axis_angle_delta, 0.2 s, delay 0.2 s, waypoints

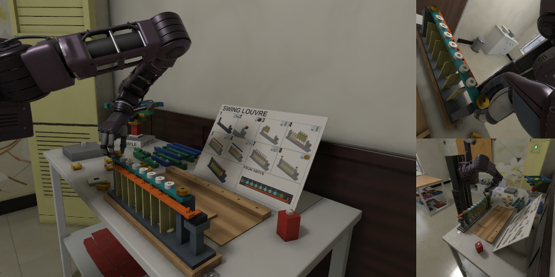R 294 -141 927, 0 0 -100, -98 -22 0, 31, tips 13 17 104, 20 61 105, 6 61 105, -8 34 54, -18 33 49. Base. Camera -162 -745 1143, 82 52 -23, 54 -84 2

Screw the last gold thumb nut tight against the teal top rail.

position: -0.1 -0.1 0.1; rotation: -0.01 0.00 1.00 56.7; gripper: 3.1; thumb: 0.0 -0.1 0.0; index: 0.0 0.1 0.0; middle: 0.0 0.0 0.1; ring: 0.0 0.0 0.1; little: 0.0 0.0 0.1
base: 0.0 0.0 0.0
